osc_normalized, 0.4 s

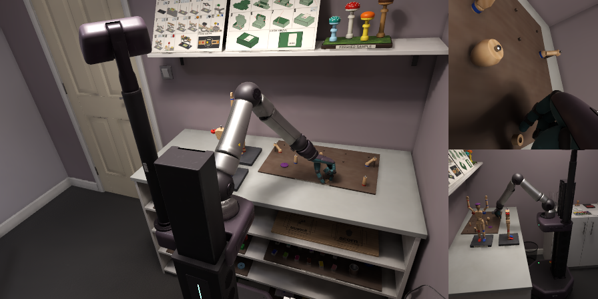R 517 -321 23, -30 -28 -91, 68 -73 0, 15, tips 15 25 124, 15 68 125, 6 44 74, -10 40 66, -21 39 59. Base. Camera -644 -398 859, 77 39 -50, 39 -91 -10

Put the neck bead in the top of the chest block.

[0.001, -0.001, 0.006, 0.000, 0.000, 0.000, 0.94, 0.001, 0.058, 0.002, 0.001, -0.048, 0.003, 0.000, 0.000, 0.000, 0.000, 0.000, 0.000, 0.000, 0.000, 0.000, 0.000, 0.000, 0.000]
